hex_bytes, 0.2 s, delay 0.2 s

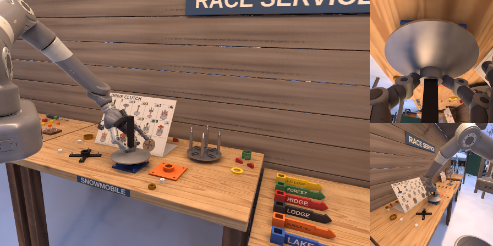R -226 400 1020, 53 82 -21, 37 0 93, 34, tips 0 -31 175, 30 94 177, 0 27 178, -30 94 177. Base. Camera 496, 1 27 96, 100 -5 0

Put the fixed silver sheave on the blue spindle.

8207F882E800800800DFF800800800800800800800800800800800800800800800
